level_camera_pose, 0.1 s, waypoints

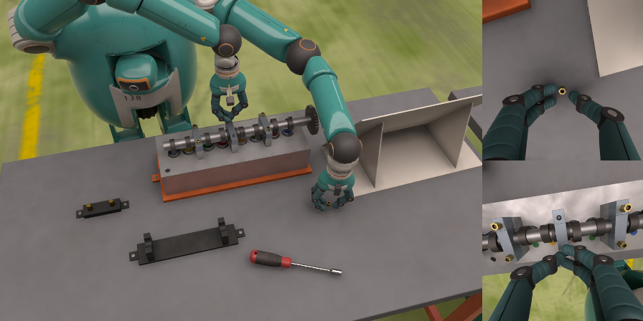R -39 815 804, 0 100 -1, -99 0 -15, 0, tips 0 -4 143, 12 6 146, -12 5 145. L 230 974 624, 0 100 0, 100 0 -8, 17, tips 0 18 146, 12 -16 146, -12 -17 147. Base. Camera 991, -1 78 62, 100 1 0
R490704451500600499401500485000t500500500i500500500m500500500 L557743406500600500600500492017t500500500i500500500m500500500 B500500500

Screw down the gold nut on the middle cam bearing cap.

R490704452501600500403501474003t500491502i500505500m500507500 L557744406500600500600500492017i500500501m500500499
